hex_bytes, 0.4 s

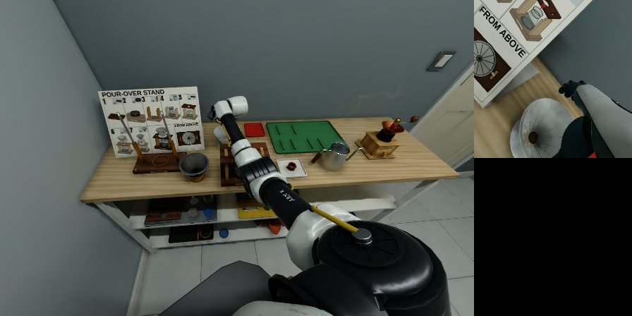R -52 542 697, -2 100 4, -43 -4 90, 96, tips 15 -29 113, 21 123 113, 4 124 114, -12 125 110, -29 121 89. Base. Head -35 44. Camera 630, 2 73 69, 100 -3 0

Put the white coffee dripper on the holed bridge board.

8017FB8AD80980481D0008017D87F67FF8237EB80080F7FD800800800800800800800800800800800
